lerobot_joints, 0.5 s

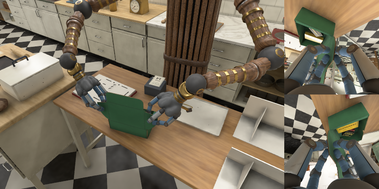R joints 54 74 -104 79 113 -55 -102, 758 -238 166, 9 61 -79, -43 74 52, 21, tips 0 -20 179, 20 0 179, 1 20 179, -20 0 179. L joints 46 56 -89 93 75 -58 -62, 738 37 167, 19 -59 -79, 29 80 -53, 20, tips 0 20 179, 20 0 179, 2 -20 179, -19 0 179. Torso joints 518. Base. Camera 1333 276 863, -69 -33 -65, -41 91 -3
{"right_j1.pos": 54.3, "right_j2.pos": 74.2, "right_j3.pos": -103.6, "right_j4.pos": 79.4, "right_j5.pos": 113.2, "right_j6.pos": -54.9, "right_j7.pos": -101.6, "right_grip.pos": 11, "right_thumb_x.pos": 0.0, "right_thumb_y.pos": -20.4, "right_thumb_z.pos": 179.2, "right_index_x.pos": 19.6, "right_index_y.pos": -0.2, "right_index_z.pos": 179.0, "right_middle_x.pos": 1.3, "right_middle_y.pos": 20.0, "right_middle_z.pos": 178.9, "right_ring_x.pos": -19.6, "right_ring_y.pos": -0.4, "right_ring_z.pos": 179.1, "left_j1.pos": 45.9, "left_j2.pos": 56.4, "left_j3.pos": -89.4, "left_j4.pos": 93.3, "left_j5.pos": 74.7, "left_j6.pos": -58.1, "left_j7.pos": -62.2, "left_grip.pos": 10, "left_thumb_x.pos": 0.0, "left_thumb_y.pos": 20.0, "left_thumb_z.pos": 179.1, "left_index_x.pos": 19.5, "left_index_y.pos": 0.1, "left_index_z.pos": 179.0, "left_middle_x.pos": 1.6, "left_middle_y.pos": -20.0, "left_middle_z.pos": 178.9, "left_ring_x.pos": -19.3, "left_ring_y.pos": 0.1, "left_ring_z.pos": 178.6, "t1.pos": 517.8, "forward.pos": 0.0, "left.pos": 0.0, "turn_left.pos": 0.0}

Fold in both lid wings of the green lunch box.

{"right_j1.pos": 58.5, "right_j2.pos": 78.8, "right_j3.pos": -111.0, "right_j4.pos": 91.8, "right_j5.pos": 105.2, "right_j6.pos": -38.6, "right_j7.pos": -72.2, "right_grip.pos": 10, "right_thumb_x.pos": 0.0, "right_thumb_y.pos": -18.8, "right_thumb_z.pos": 178.4, "right_index_x.pos": 19.9, "right_index_y.pos": -0.3, "right_index_z.pos": 179.2, "right_middle_x.pos": -0.8, "right_middle_y.pos": 20.0, "right_middle_z.pos": 178.8, "right_ring_x.pos": -19.9, "right_ring_y.pos": -0.4, "right_ring_z.pos": 179.3, "left_j1.pos": 48.9, "left_j2.pos": 52.3, "left_j3.pos": -91.3, "left_j4.pos": 102.2, "left_j5.pos": 56.4, "left_j6.pos": -58.3, "left_j7.pos": -31.8, "left_grip.pos": 10, "left_thumb_x.pos": 0.0, "left_thumb_y.pos": 19.6, "left_thumb_z.pos": 178.9, "left_index_x.pos": 19.1, "left_index_y.pos": 0.1, "left_index_z.pos": 179.2, "left_middle_x.pos": -0.7, "left_middle_y.pos": -19.8, "left_middle_z.pos": 178.8, "left_ring_x.pos": -19.6, "left_ring_y.pos": 0.1, "left_ring_z.pos": 178.7, "t1.pos": 517.1, "forward.pos": 0.0, "left.pos": 0.0, "turn_left.pos": 0.0}
